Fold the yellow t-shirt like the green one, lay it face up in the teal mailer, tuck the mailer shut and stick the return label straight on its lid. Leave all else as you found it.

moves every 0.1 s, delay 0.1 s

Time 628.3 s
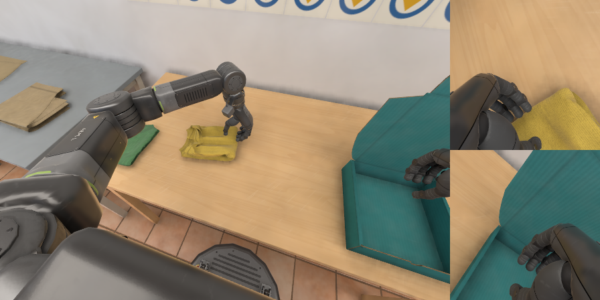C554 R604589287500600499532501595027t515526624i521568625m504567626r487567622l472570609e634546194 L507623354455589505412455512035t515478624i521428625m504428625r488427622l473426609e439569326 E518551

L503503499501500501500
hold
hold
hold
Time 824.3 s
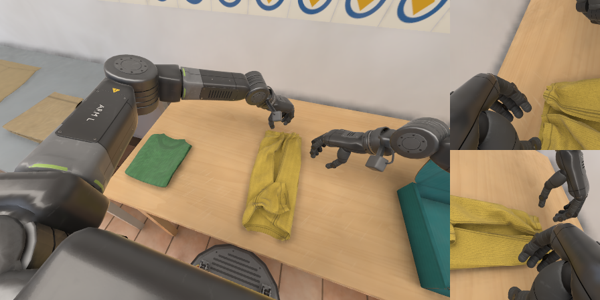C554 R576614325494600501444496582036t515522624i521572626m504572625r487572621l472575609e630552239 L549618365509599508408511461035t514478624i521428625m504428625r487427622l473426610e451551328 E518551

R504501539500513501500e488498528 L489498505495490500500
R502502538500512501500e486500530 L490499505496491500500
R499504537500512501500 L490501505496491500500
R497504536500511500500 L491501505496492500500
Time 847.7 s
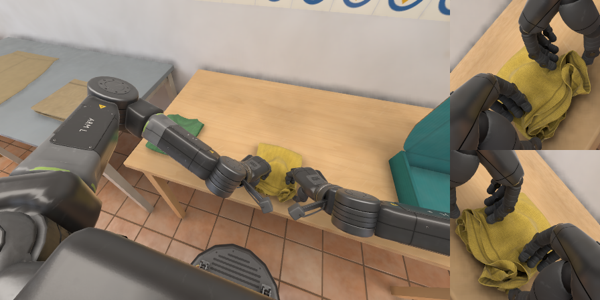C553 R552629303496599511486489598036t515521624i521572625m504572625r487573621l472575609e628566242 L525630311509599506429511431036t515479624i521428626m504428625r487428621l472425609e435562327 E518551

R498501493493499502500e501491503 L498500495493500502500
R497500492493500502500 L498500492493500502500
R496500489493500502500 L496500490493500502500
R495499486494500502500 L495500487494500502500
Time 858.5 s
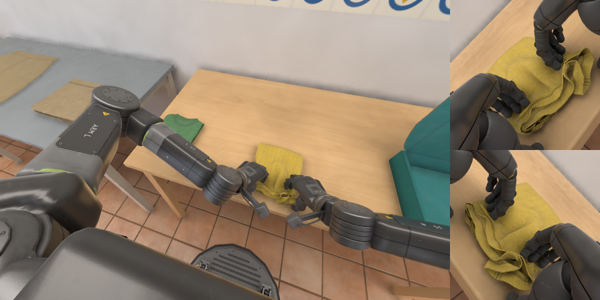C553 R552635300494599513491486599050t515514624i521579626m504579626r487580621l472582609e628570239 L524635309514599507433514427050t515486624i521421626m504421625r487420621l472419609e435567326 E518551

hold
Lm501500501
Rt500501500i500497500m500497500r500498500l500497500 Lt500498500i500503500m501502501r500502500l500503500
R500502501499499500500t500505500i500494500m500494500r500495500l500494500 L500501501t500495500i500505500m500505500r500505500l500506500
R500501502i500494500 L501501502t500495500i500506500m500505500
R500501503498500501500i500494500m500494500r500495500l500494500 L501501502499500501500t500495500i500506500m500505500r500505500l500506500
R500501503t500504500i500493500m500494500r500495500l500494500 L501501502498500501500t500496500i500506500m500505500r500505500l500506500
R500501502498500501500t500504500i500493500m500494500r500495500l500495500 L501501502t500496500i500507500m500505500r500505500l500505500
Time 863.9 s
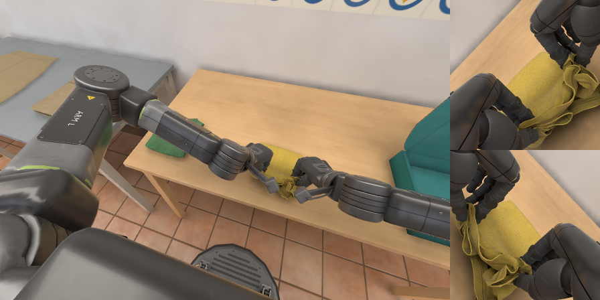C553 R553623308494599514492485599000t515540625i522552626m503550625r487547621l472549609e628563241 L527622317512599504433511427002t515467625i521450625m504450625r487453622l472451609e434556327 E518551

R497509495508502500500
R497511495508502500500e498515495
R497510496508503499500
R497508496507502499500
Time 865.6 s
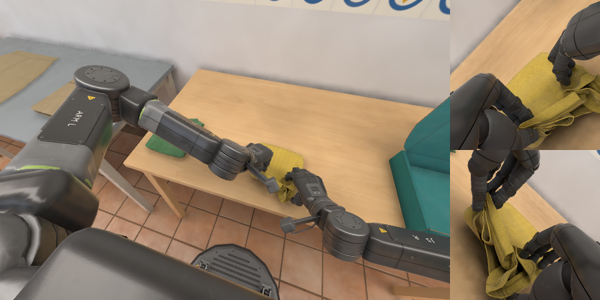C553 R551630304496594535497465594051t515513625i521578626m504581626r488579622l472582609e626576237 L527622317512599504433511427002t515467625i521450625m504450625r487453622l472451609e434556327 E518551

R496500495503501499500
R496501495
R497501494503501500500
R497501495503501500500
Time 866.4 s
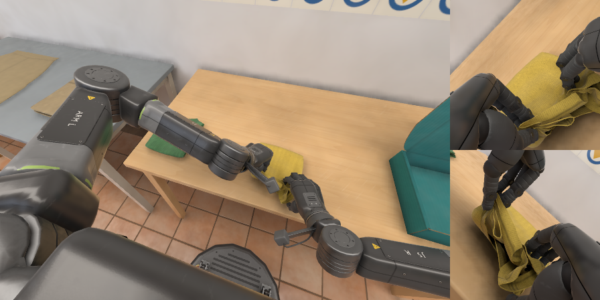C553 R548631300498591542499458591053t515513625i521581626m504580625r488581622l472582609e624582236 L527622317512599504433511427002t515467625i521450625m504450625r487453622l472451609e434556327 E518551

R497501496
R498501496502500500500e499501501
R498500497e499501501
R498500498501500500500e499502500
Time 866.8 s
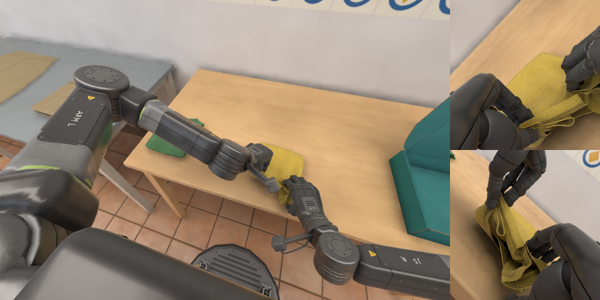C553 R548632299499590544499456590053t515513625i521581626m504580625r488581622l472582609e624583236 L527622317512599504433511427002t515467625i521450625m504450625r487453622l472451609e434556327 E518551

R498500498e499502500
hold
hold
hold
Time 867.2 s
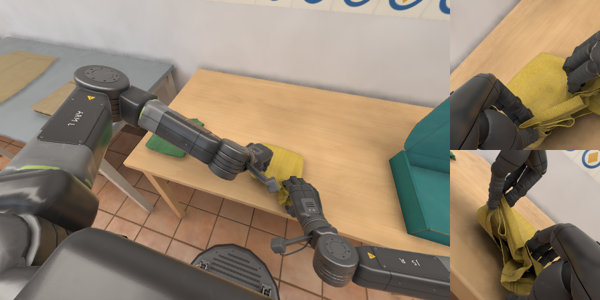C553 R547632299499590544499456590053t515513625i521581626m504580625r488581622l472582609e624583236 L527622317512599504433511427002t515467625i521450625m504450625r487453622l472451609e434556327 E518551

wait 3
R500499500499501500500
R501500500497501500500
R501500501496500501500
R502500501495500501500
R502501501494500501500
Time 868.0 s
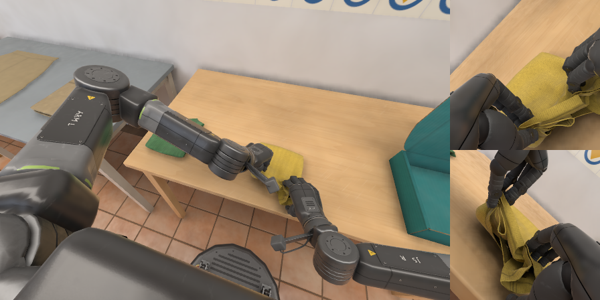C553 R548632299498591540500460591053t515513625i521581626m504580625r488581622l472582609e624582236 L527622317512599504433511427002t515467625i521450625m504450625r487453622l472451609e434556327 E518551

R502501501493500501500
R502501502493501501500
R502502502492501501500
R502502502492500502500
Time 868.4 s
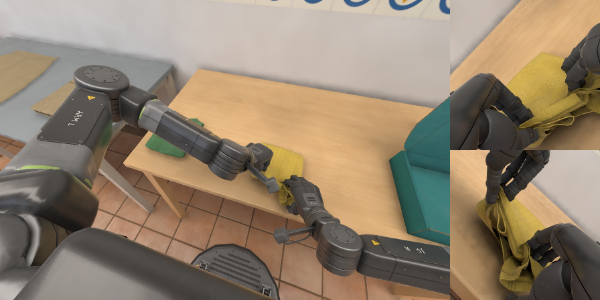C553 R549633299497595531501469595053t516513625i521581626m504580625r488581622l472582609e625579238 L527622317512599504433511427002t515467625i521450625m504450625r487453622l472451609e434556327 E518551

R503501501493500502500t499500500
R503501501493501501500
R502501501493501501500
R502501501494500501500i500499500e501491505
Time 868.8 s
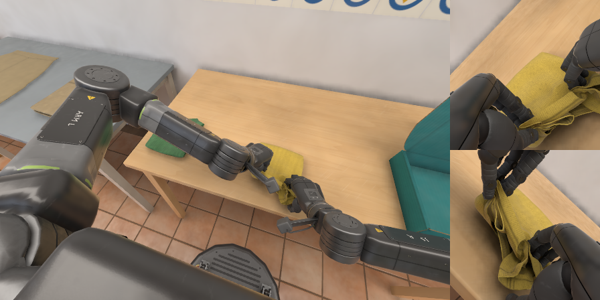C553 R550634299495598521503480598052t515513625i521581626m504580625r488581622l472582609e625577239 L527622317512599504433511427002t515467625i521450625m504450625r487453622l472451609e434556327 E518551

R502501501495500501500
R501501501495500501500
R501501501496500501500m501501501
R501500500497500500500
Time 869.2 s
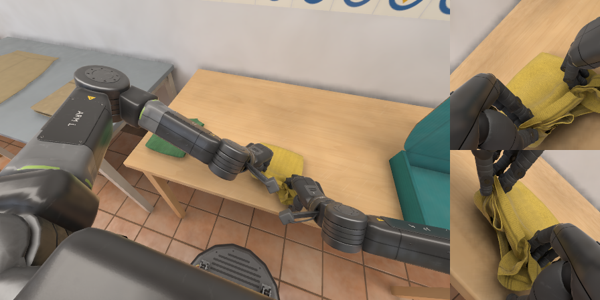C553 R550635300493599513503487599052t515513625i521580626m504580625r488581622l472582609e626574241 L528622317512599504433511427002t515467625i521450625m504450625r487453622l472451609e434556327 E518551

hold
hold
hold
R499501500m499501500
R499502500i499499499
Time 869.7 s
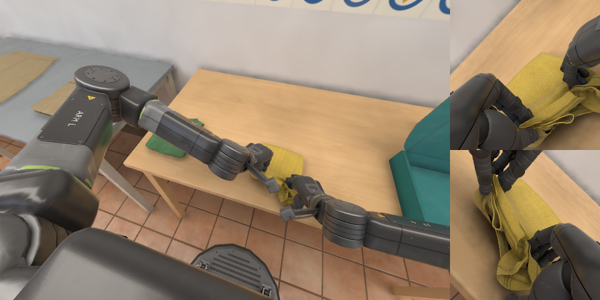C553 R551635300493599511503489599052t515513625i521580626m505580625r488581622l472582609e626574241 L528622317512599504433511427002t515467625i521450625m504450625r487453622l472451609e434556327 E518551

hold
hold
R500502499
hold
R500503500i500500501
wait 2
L500499500
Rt501500500i501500500
Rm500502501
hold
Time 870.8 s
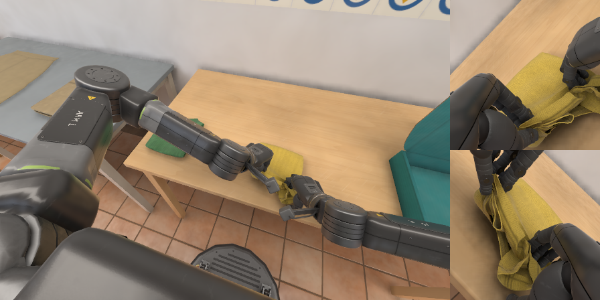C553 R551635300493599511503489599052t515513624i521580625m504580625r488581622l472582609e626574241 L528622317512599504433512427002t515467625i521450625m504450625r487453622l472451609e434556328 E518551

R500502500t500506500i500494500m500495501r500494500l501495500
R500502501501500500500t500511500i500489500m500489500r500489500l501489500
R500502502502500500500t500512500i500488500m500488500r500488500l500489500
R500503502t500511500i500488500m500487500r500489500l500489500
R500503501500501499500t500505500i500494500m500495500r500494500l500495500
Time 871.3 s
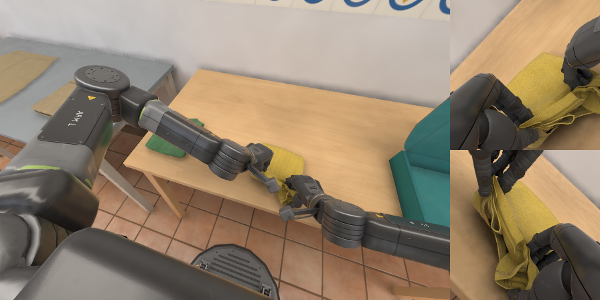C553 R551635301493599514503486599029t515525625i521569626m504569626r488567622l472569609e626574241 L528622317512599504433511427002t515467625i521450625m504450625r487453622l472451609e434556327 E518551

R499503501500501499500t500503500i500494500m500495500r500496499l500496500
R499503501501500499500t500504499i499495499m500498499r500496499l500496500
R500503501t501515496i499489497m500495499r500495500l500494500
R500503501501500500500t502525491i499485495m500493498r500495500
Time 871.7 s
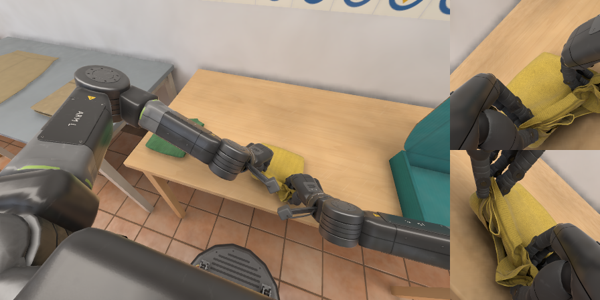C553 R551635303495599516503484599017t515532623i521563625m504564624r488562621l472563609e625575242 L528622317512599504433512427002t515467625i521450625m504450625r487453622l472451609e434556327 E518551

R500502502502500500500t502518493i500488496
R499503502502500499500t501507497i500493498r500497500l500498500
R499503501502500499500t500502500i500495499m500499500l500498500
R499502501502500499500t500499501i500497500m500500501
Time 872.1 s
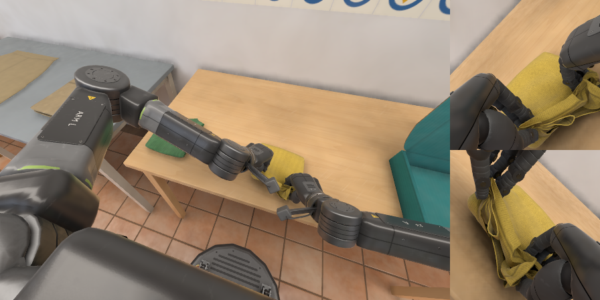C553 R551635304495598519503481598003t516541621i521558624m504560623r488558622l472560609e625576242 L528622317512599504433512427002t515467625i521450625m504450625r487453622l472451609e434556327 E518551

Rt499498501i500499500r500499500l500498500
Rt499497501r500498500
R500503500t499497501
Rt499496502i500501501l500499500
Rm500502501
Rt499496501i500502501
Rm500501501r500499500l500499500
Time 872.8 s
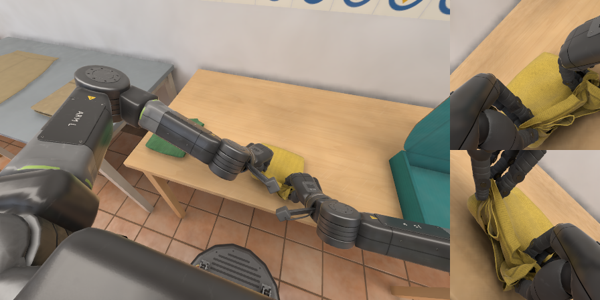C553 R551635304496598520503480598007t515537623i521557625m505559624r488555622l472557609e625576242 L528622317512599504433512427002t515467625i521450625m504450625r487453622l472451609e434556327 E518551

hold
Ri500501500
R500503500501500499500t500505499i500497499m500499500
R500503500502500499500t502516495i499492497m500496499
R500503501503500499500t503525489i499487495m500494498
R500503501504500498500t503524489i499487495m500494498
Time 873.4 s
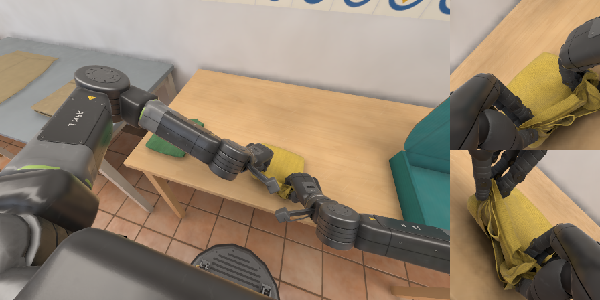C553 R551635305497597523502477597002t515540622i521556624m504557624r488555622l472556609e624577241 L528622317512599504433512427002t515467625i521450625m504450625r487453622l472451609e434556327 E518551

R500503501506500498500i499486495r500499500l500499500
R500503501507500498500t503523489m500494498
R500503501508501497500t503524489i500485494r500498500l500498500
R500503501510501496500i500484494m500493498
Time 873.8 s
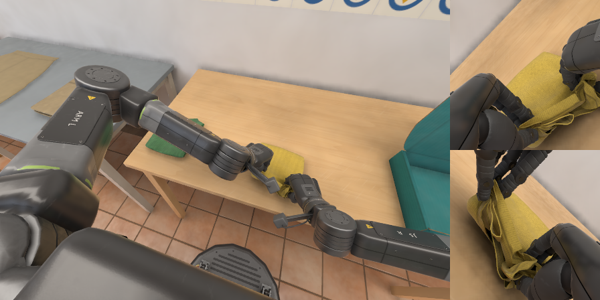C553 R551635305500595533502467594002t515540622i520556625m504557624r488554622l472555609e624581240 L528622317512599504433512427002t515467625i521450625m504450625r487453622l472451609e434556328 E518551

R500503500508500497500
Rr500498500l501499500
Rt503524489i500483493m501492497
R500503501l500499500
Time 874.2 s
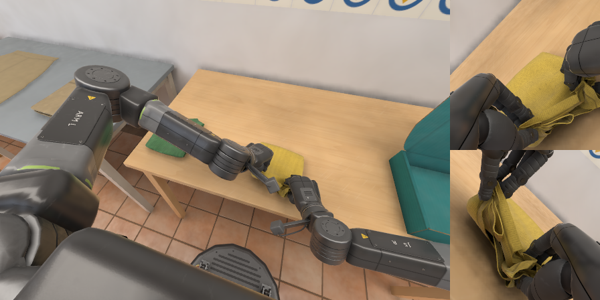C553 R551635306502592539501461592001t515541622i521557625m504557625r488552622l473554609e623583239 L528622317512599504433512427002t515467625i521450625m504450625r487453622l472451609e434556328 E518551

Rt503525488
Ri497483493m500491496l500499500
hold
Ri497482493r500499500
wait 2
R501500501499500500500l500499500
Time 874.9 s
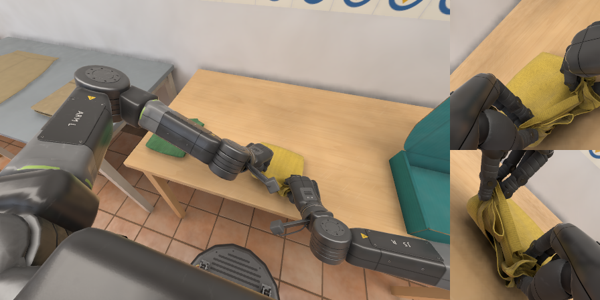C553 R551635306502592540501460592001t515541622i520557626m504557625r488551622l472553609e623583239 L528622317512599504433512427002t515467625i521450625m504450625r487453622l472451609e435556328 E518551

R502496501498499500500
R502492502497499501500t504526488
R503488503496499501500
R502485503496498501500i500482492
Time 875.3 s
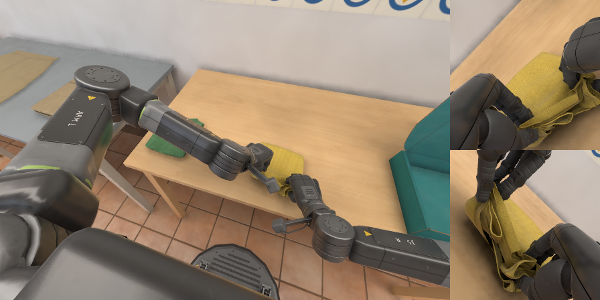C553 R551634306501593536500464593001t515541623i520556626m504556625r488550622l472552609e624580239 L528622317512599504433511427002t515467625i521450625m504450625r487453622l472451609e434556327 E518551

R502483502496498502500i500481492m501491496r500499500
R502483502496498502500
R503484503495498501500
R502486502496498501500m500490496e504483503
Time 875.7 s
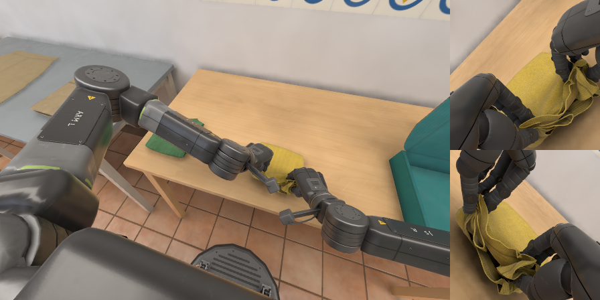C553 R553627307498595531498469595001t517541623i525556626m505557625r488550622l472552609e627574239 L528622317512599504433511427002t515467625i521450625m504450625r487453622l472451609e434556327 E518551

R501487502497498501500
R500491501t502527487l500499500
R500496500499500500500
Rr500499500
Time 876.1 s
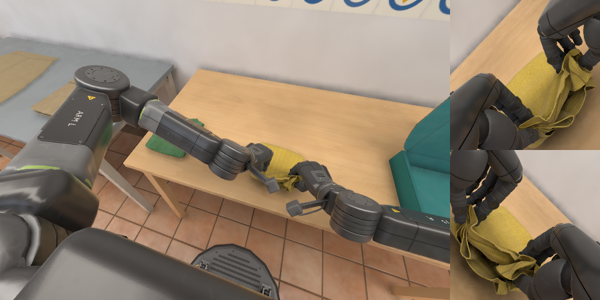C553 R553623308496596527496473596000t517541623i525555626m504555625r488549622l472551609e628570240 L528622317512599504433511427002t515467625i521450625m504450625r487453622l472451609e434556327 E518551

hold
hold
hold
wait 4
R499505498506503500500
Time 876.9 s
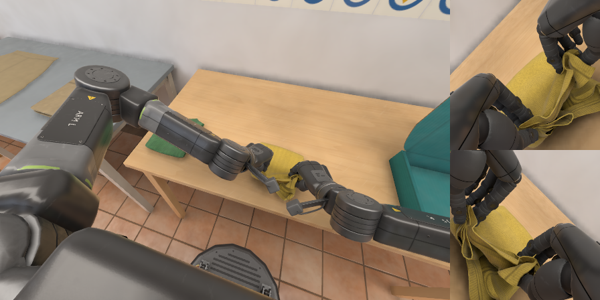C553 R553623308496596527497473596000t516543622i525555626m504553624r488548622l472551609e627570240 L528622317512599504433511427002t515467625i521450625m504450625r487453622l472451609e434556327 E518551

R499511497511506501500
R499515495514508501500
R499513496514508501500
R498508497509505501500t503525488
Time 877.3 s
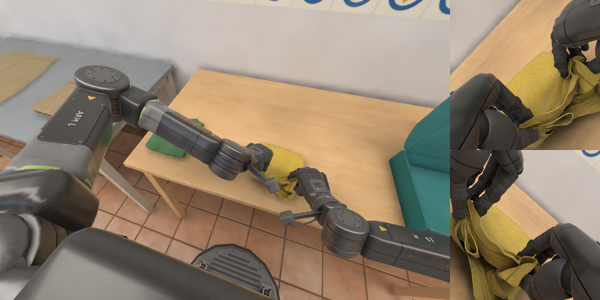C553 R553628307499590543507457590000t516543622i525555626m504553624r488548622l472551609e625580236 L528622317512599504433511427002t515467625i521450625m504450625r487453622l472451609e434556327 E518551

hold
Rm500493497
Ri494481492l500499500
Rr500499500
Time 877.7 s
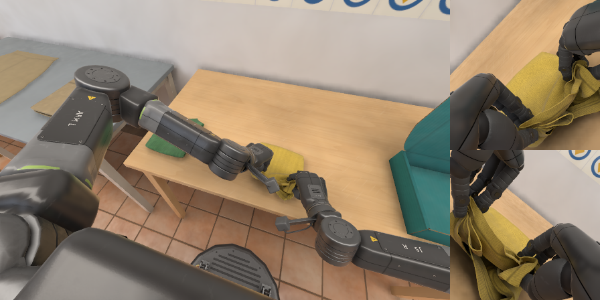C553 R553629307499589546508454589000t515544623i524556626m503553625r488548622l472550609e624582236 L528622317512599504433511427002t515467625i521450625m504450625r487453622l472451609e434556327 E518551

Rt503523488i495481492m501494497r499500500l499500500
R499498498501500500500t502507496i499495497m501506500r498512502l496511503
R499497497t501478503i502516501m501526502r498531502l499524503
R498497496502501501500t500459502i503527500m501531502r500539500l502536499
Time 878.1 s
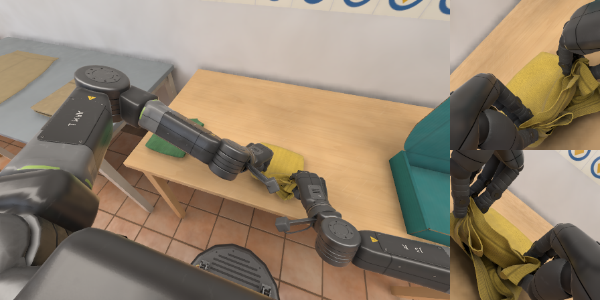C553 R553629307499588547508454588005t515541623i521561626m504562625r486562624l469562613e624582235 L528622317512599504433511427002t515467625i521450625m504450625r487453622l472451609e434556327 E518551

R498497496t500458501i500527500m500531500r501526498l503529496
R497497495502501501500t500476499i500520498m500517499r502511498
R497497495502501500500t500492499r501506499l501508497
R496497495503501501500i500504499
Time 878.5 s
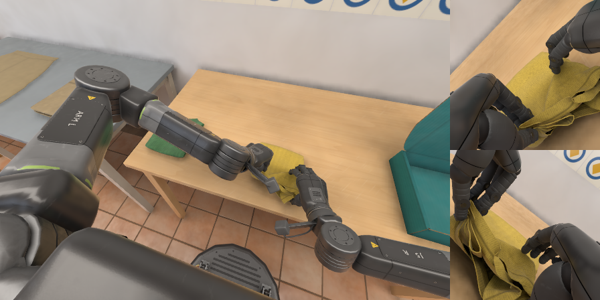C553 R552628305499587549510451587075t515501624i521591626m504592625r487589622l472591608e624584234 L528622317512599504433511427002t515467625i521450625m504450625r487453622l472451609e434556327 E518551

R497497496503501501500
R497497496503501501500
R496497495503501501500l500499500
R496498495503502501500e497504502
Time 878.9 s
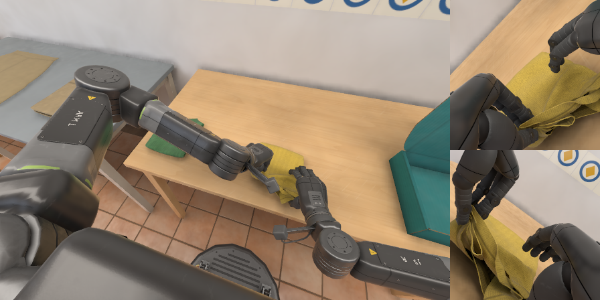C553 R551627304498585553512448584076t515501624i521592625m504592625r487592622l472593607e623586233 L528622317512599504433511427002t515467625i521450625m504450625r487453622l472451609e434556327 E518551

R496498496503502501500l500499501
R495498497503501501500
R495499496503501501500
R496499496503502501500l500501500
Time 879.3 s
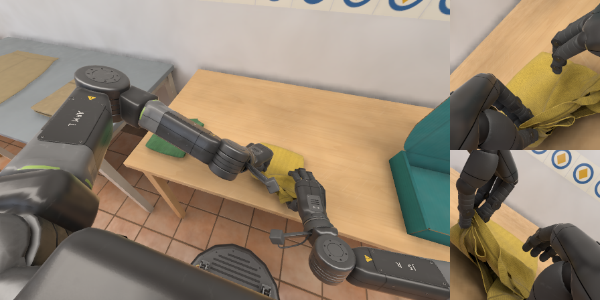C553 R549626302498582557515444582076t515501624i521592625m504592625r487592622l472592608e622588234 L528622317512599504433511427002t515467625i521450625m504450625r487453622l472451609e434556327 E518551

R496499497503502501500
R496500498
R495500498502500500500
R495500499
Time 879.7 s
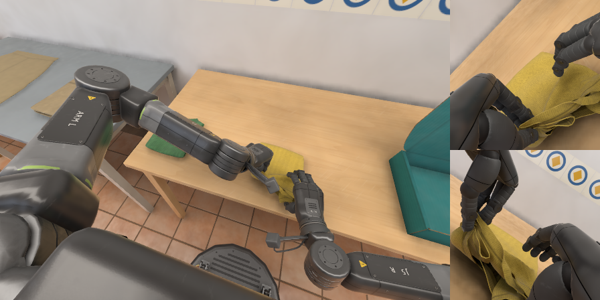C553 R548626302498580559517442579076t515501624i521592625m504592625r487592622l472592608e620590234 L528622317512599504433511427002t515467625i521450625m504450625r487453622l472451609e434556327 E518551

R494501499
R494501500
R493501500
R493502501
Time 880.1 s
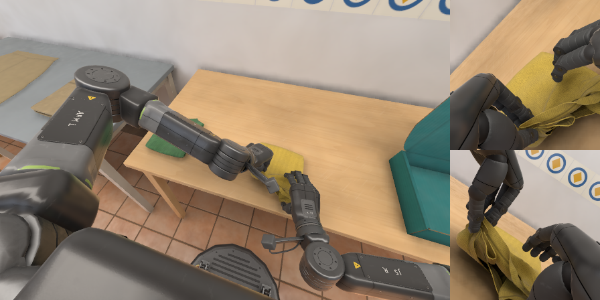C553 R545627302498580560517441579076t515501624i521592625m504592625r487592622l472592608e619593235 L528622317512599504433511427002t515467625i521450625m504450625r487453622l472451609e434556327 E518551

R493502501
R493502501
R493502501
R494502501
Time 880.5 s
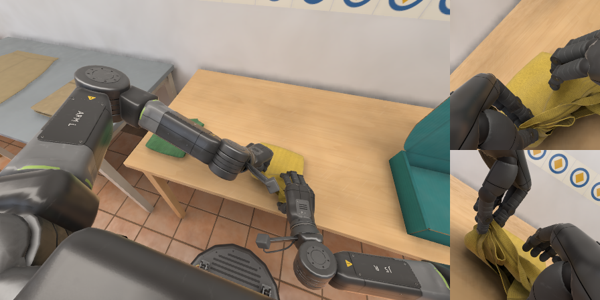C553 R542628302498580560517441579076t515501624i521592625m504592625r487592622l472592608e616595237 L528622317512599504433511427002t515467625i521450625m504450625r487453622l472451609e434556327 E518551

R494502501
R494502501
R495501501
hold
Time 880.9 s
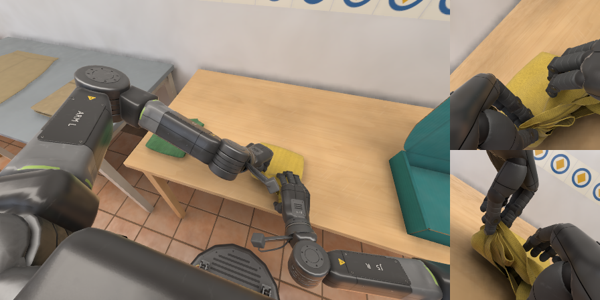C553 R540629303498580560517441579076t515501624i521592625m504592625r487592622l472592608e614597238 L528622317512599504433511427002t515467625i521450625m504450625r487453622l472451609e434556327 E518551

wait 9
R499500501
R499500503
R499500505500501500500e499498506 L500498500
R500500506e499498506
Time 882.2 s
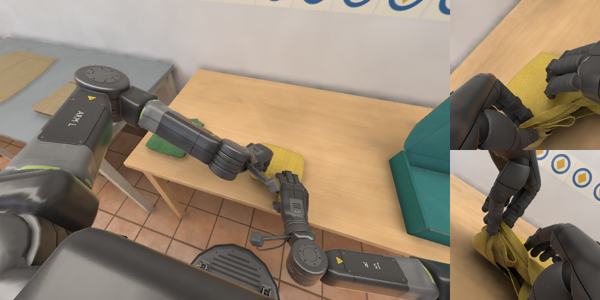C553 R540630304498580560517441579076t515501624i521592625m504592625r487592622l472592608e614597240 L528622317512599504433511427002t515467625i521450625m504450625r487453622l472451609e434556327 E518551

R500500506e499499504 L499498499
R500500507e500499503 L499498499
R501500508e500499503 L500497500
R501500508500500501500e500498503
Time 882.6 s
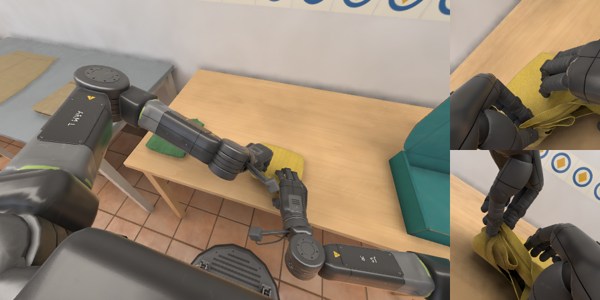C553 R540630307499580560518441579075t515502624i521592625m504592625r487592622l472592608e613596241 L528622317512599504433512427002t515467625i521450625m504450625r487453622l472451609e434556327 E518551

R502500508 L500498500
R502500508t500500501 L500497499
R503500509
R503500510t499500500 L499498499
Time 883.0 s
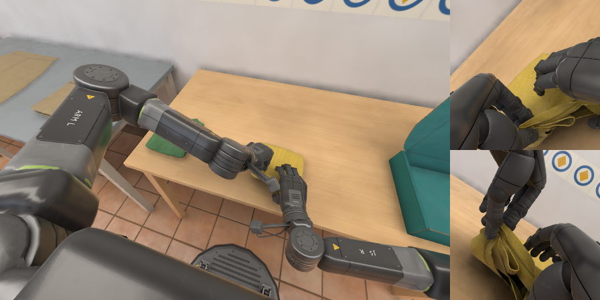C553 R541630310498580559518442579075t515502625i521592625m504592625r487592622l472592608e614595242 L528621317512599504433512427002t515467625i521450625m504450625r487453622l472451609e434555327 E518551

R503500510 L499497500
R503500509
R503500508 L500497500
R504500507
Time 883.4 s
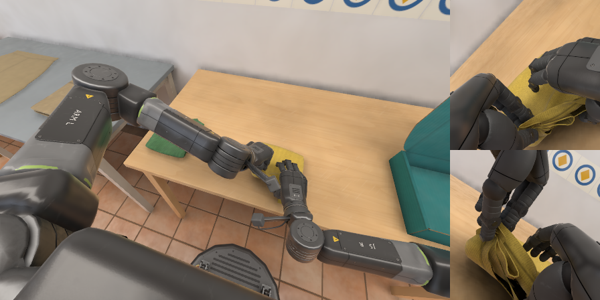C553 R542630314498580559518442579074t515503625i521592625m504592625r487592622l472592608e614594243 L528620317512599504433511427002t515467625i521450625m504450625r487453622l472451609e434555327 E518551

R505500505 L500497499
R507500503t500499500 L500497499
R509500501t499498500e506494498
R509500499e506493497 L500498500
